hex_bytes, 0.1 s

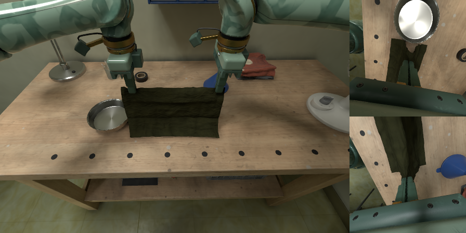R 133 296 362, 0 100 0, -1 0 100, 2. L -127 296 359, 0 100 1, -2 -1 100, 2. Base. Head 0 50. Camera 1337, 0 77 64, 100 0 0

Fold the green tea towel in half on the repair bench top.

7FE805781800800800FFF800807788800800800FF3800800800800800
